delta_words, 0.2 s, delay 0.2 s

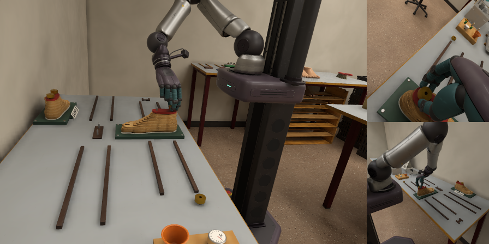R -13 271 871, 7 100 2, 43 -1 -90, 17, tips 14 31 124, 24 62 126, 6 63 125, -10 43 56, -22 41 51. Base. Camera 378, 3 35 93, 100 -10 0

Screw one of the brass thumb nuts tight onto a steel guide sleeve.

R right 0 tipnear 1 ccw 5 tipleft 3 close 14t501502500i500499500m500499500r500499500l501499501
